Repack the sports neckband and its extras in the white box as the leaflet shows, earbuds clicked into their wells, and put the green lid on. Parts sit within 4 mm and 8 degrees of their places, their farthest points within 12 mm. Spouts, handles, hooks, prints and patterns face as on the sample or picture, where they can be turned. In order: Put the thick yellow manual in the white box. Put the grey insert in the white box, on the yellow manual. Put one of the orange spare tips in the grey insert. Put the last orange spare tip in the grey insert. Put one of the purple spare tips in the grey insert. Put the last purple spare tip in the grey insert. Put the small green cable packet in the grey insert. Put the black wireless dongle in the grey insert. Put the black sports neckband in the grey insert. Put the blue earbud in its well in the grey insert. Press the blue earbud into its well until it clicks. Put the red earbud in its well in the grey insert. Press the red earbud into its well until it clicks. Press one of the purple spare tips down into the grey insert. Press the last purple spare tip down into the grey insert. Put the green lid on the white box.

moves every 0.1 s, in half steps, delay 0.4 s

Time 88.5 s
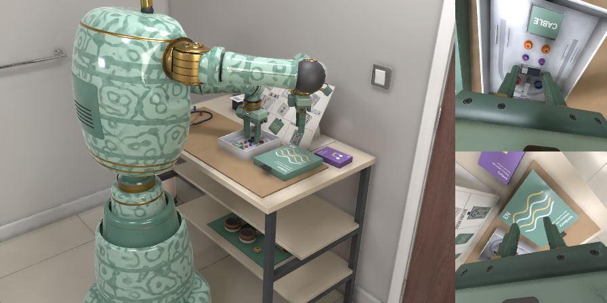C527 R564676633500600500490500401043e554605564 L523702668500600499434500575042e454651694

R522498471500556500500 L429500612501480502500
R516498480500538500500 L425504618501480502497
R509498488500518500500 L425508618500478500500
R502500495500506500500 L425510618500478500497e413500549
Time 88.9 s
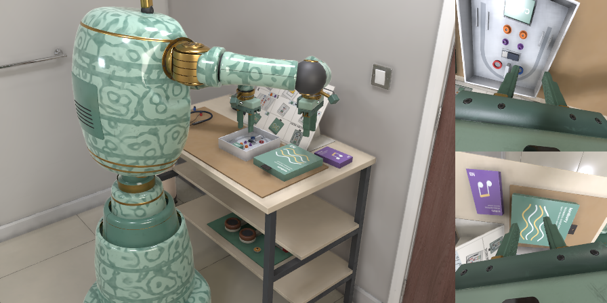C527 R570676624500600500438500421043e553604558 L514697683500600500427500569039e445652706

L424514616501478502500e416498540
L428516614501480502497e421494534
R498498501 L435516603501482502500
L446514587502484499497
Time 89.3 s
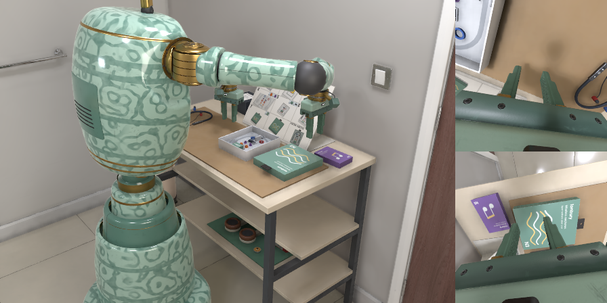C527 R572676622500600500425500434043e553603555 L498698709500600500417501556033e426652720

L462510556502490499500
L479508531500494500497
hold
L499500503501500502497
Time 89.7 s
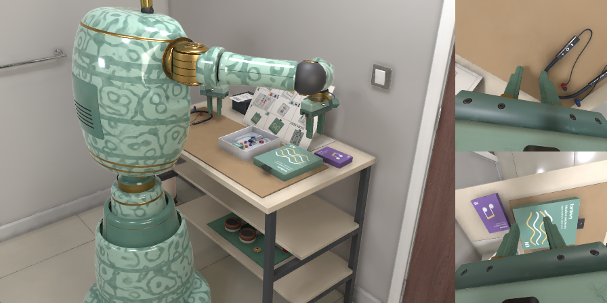C527 R572676622500600500425500434043e553603555 L484702731500600500410500544027e412650726

hold
L499500498500500500497
hold
hold
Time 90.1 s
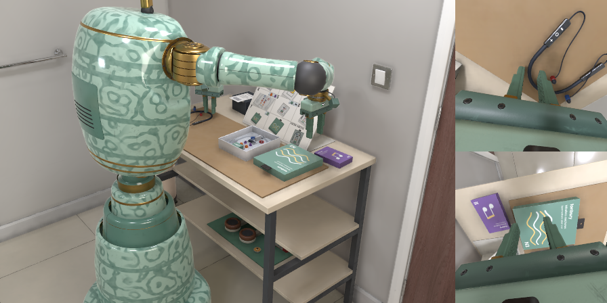C527 R572676622500600500425500434043e553603555 L481703735500600500409500542021e409650727

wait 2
L500504500502502499500
L502512499
L501522497
L501526497
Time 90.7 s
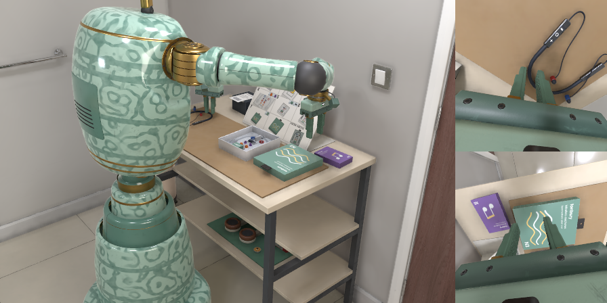C527 R572676622500600500425500434043e553603556 L481703735500600500409500542018e409650727

L500522500
L500514500499502498495
hold
L499500498500500500496
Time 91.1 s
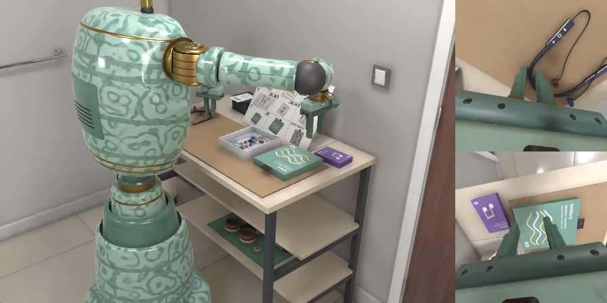C527 R572676622500600500425500434043e553603556 L482707735500600500409500543018e410651725

hold
L500498500500500500497
hold
hold
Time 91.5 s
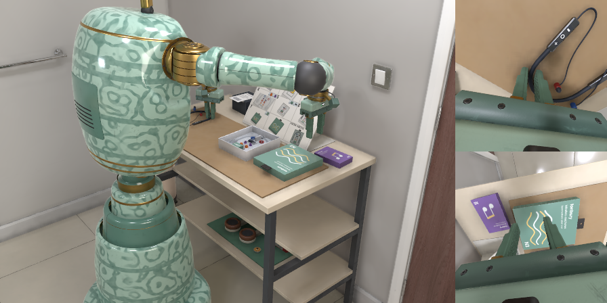C527 R572676622500600500425500434043e553603556 L482709735500600500410500543008e410652725

L499492498
L499482498
L500464500
L498448501
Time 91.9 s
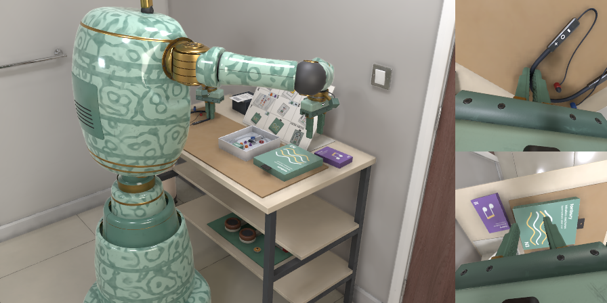C527 R572676622500600500425500434043e553603556 L482709735500600500410500543008e410652725

L497432499
L499418498
L499410498
L501408497e510456528
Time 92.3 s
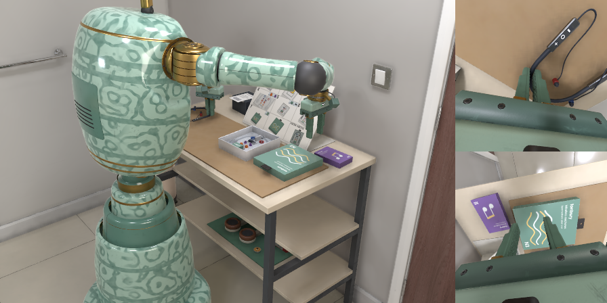C527 R572676622500600500425500434043e553603556 L482702735500600500410500543008e409649727

L508406493e518452528
L516408484e526446527
L526414476500498500500e536444523
L537424466e548448517
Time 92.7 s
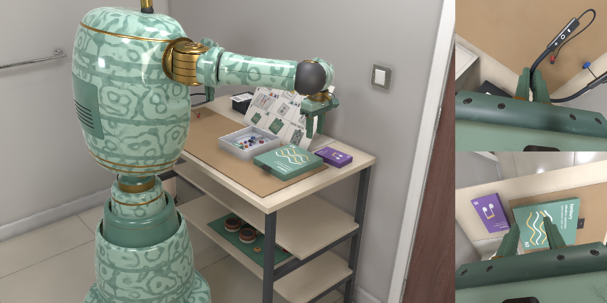C527 R572676622500600500425500434043e553603556 L482686734501600501410500543008e409643732

L550442455498498501500e561458506
L561458449e572468494
L572476439e582480480
L583488428500498500500e589488464
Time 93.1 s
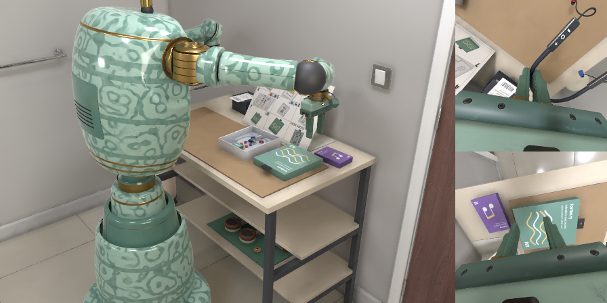C527 R572676622500600500425500434043e553603556 L487666729501600501410500543008e418630738

L591496421e595494452
L595498416497498497500e596498441
L596496418494498494500e589502433
L598492417492498490500e582504427
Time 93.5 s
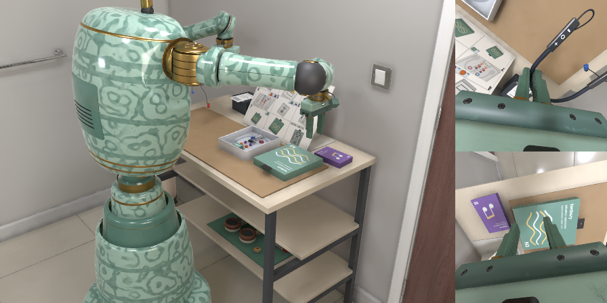C527 R572676622500600500425500434043e553604556 L500660719500600500409500542008e430625736

L594490418489498487500e570506427
L589488422483498483500e556506430
L580484432478498480500e540508439
L568484440478498478500
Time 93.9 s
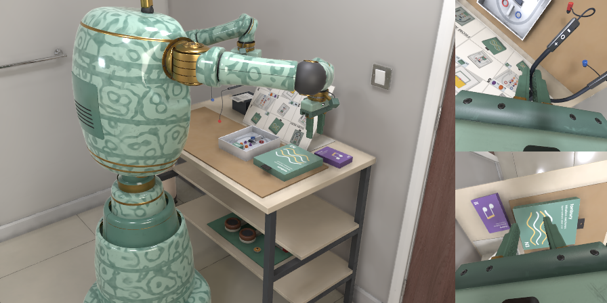C527 R572676622500600500425500434043e553603556 L521659701502600497408503540008e451624724

L557488452480500479500
L548488462483500483500
L534490471487500488500
L523492481490498491500
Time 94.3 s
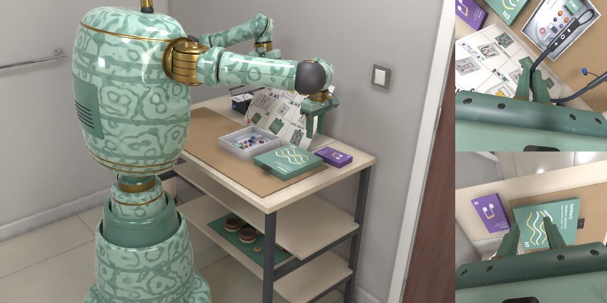C527 R572676622500600500425500434043e553603556 L539656685513598485409518537008e464624709

L511496490494498494500
L503498497497500497500
hold
hold
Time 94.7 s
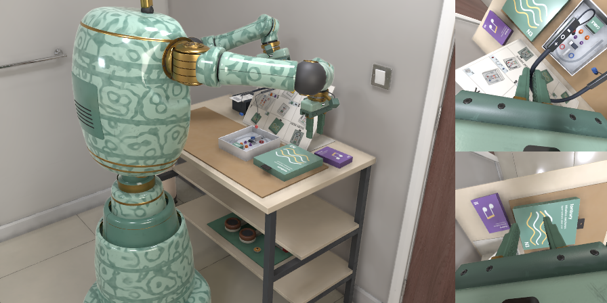C527 R572676622500600500425500434043e553603556 L549654676523593473411532534008e468624702

hold
hold
hold
hold
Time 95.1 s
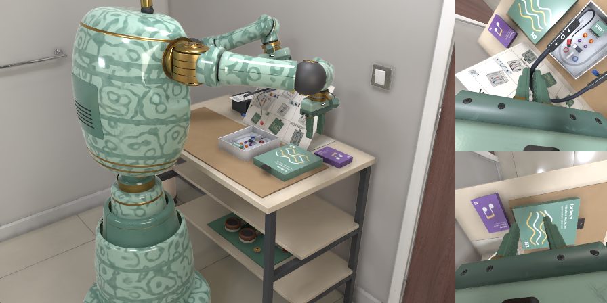C527 R572676622500600500425500434043e553603556 L550654676525593472412533533008e468625702

L498498501
hold
hold
hold
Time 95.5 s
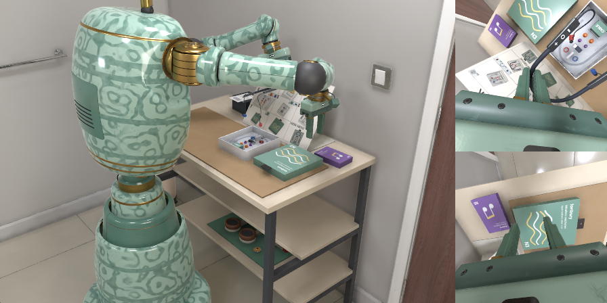C527 R572676622500600500425500434043e553603556 L550654676525593472412533533008e468625702

hold
hold
hold
hold
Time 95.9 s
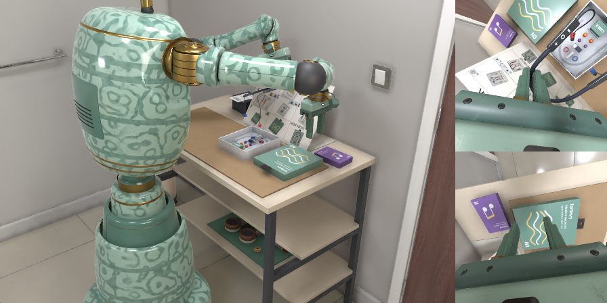C527 R572676622500600500425500434043e553603556 L549654676525593472412533533008e468625702

hold
L497492499503500497500
L497484497507500491500
L494472496517500481500
